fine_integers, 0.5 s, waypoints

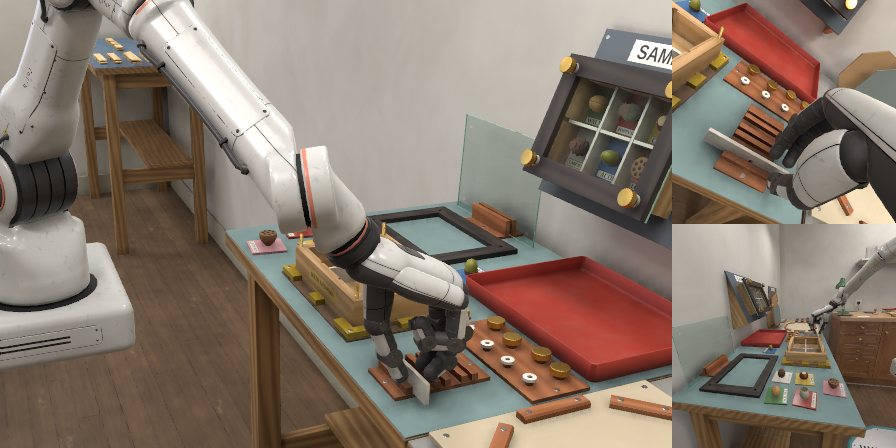R 470 -457 45, 6 -1 -100, 100 -5 7, 17, tips 21 48 177, 34 86 178, 9 85 178, -14 57 93, -30 55 84. Base. Camera 19 -1267 555, 37 87 -33, 92 -39 1
46980,-45685,4530,22377,21305,627,1656,2111,4762,17685,3404,8564,17791,888,8532,17768,-1392,5722,9345,-3002,5511,8450,0,0,0

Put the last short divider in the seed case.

47002,-45549,3414,22369,21269,614,1711,2110,4766,17687,3403,8571,17791,896,8497,17769,-1396,5726,9311,-2965,5504,8438,5,-9,0
